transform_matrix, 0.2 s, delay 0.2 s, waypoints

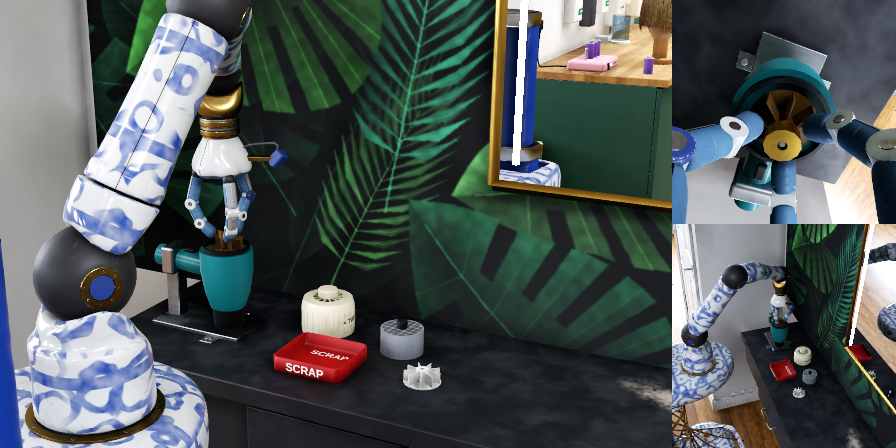R 496 71 1018, 1 -1 -100, -96 27 -1, 30, tips 0 -24 147, 19 12 147, -19 11 146. Base. Camera -781 -666 1481, 88 38 -30, 39 -92 0
matrix: -0.268 -0.963 0.010 0.496 -0.963 0.268 -0.007 0.071 0.004 -0.012 -1.000 1.018; gripper: 0.030; thumb: 0.000 -0.024 0.147; index: 0.019 0.012 0.147; middle: -0.019 0.011 0.146
base: 0.000 0.000 0.000

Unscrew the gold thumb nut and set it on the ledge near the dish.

matrix: -0.833 -0.553 0.007 0.497 -0.553 0.833 -0.005 0.070 -0.003 -0.008 -1.000 1.019; gripper: 0.029; middle: -0.020 0.011 0.146
base: 0.000 0.000 -0.001
